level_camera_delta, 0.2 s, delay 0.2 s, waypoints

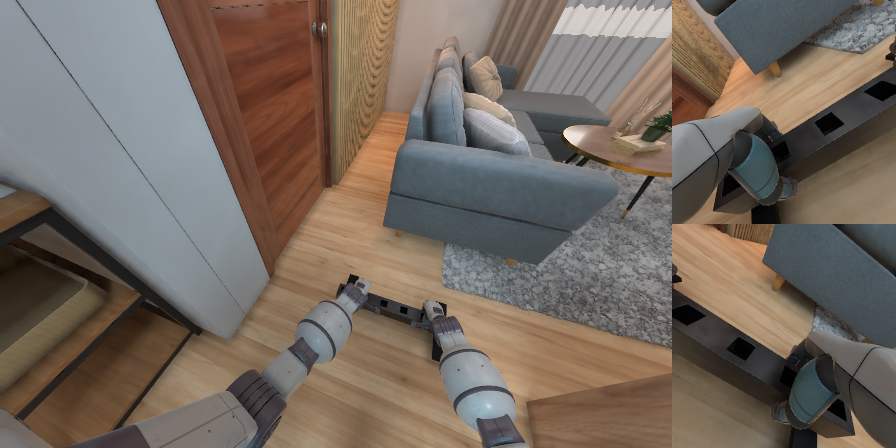R 385 994 371, 1 100 0, 35 0 94, 50, tips 22 25 153, 30 95 155, 5 96 154. L 118 994 470, 1 100 -1, -35 0 -94, 50, tips 22 -25 153, 30 -95 155, 5 -95 154. Base. Head 20 46. Camera 1070, 0 72 69, 100 0 0

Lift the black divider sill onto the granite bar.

R501410505500500500485t503538488i500474494m500486496 L500412499500500499485t503461488i500527494m500514496 B500500500 E498501
